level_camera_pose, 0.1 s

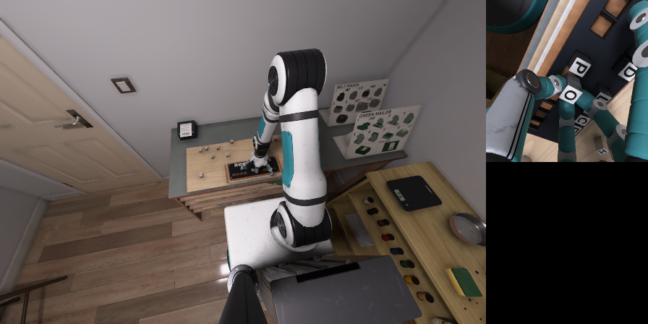R 88 850 453, 0 100 0, 22 0 98, 13, tips 0 -14 146, 90 -29 145, 9 14 147, -8 10 145, -89 -29 145. Base. Head -10 60. Camera 1747, 0 87 50, 100 0 0
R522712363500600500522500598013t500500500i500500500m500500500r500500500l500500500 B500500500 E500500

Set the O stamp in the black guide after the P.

R522715363500600500521500598000t500508496m495490494r503495497l499500500 E499500
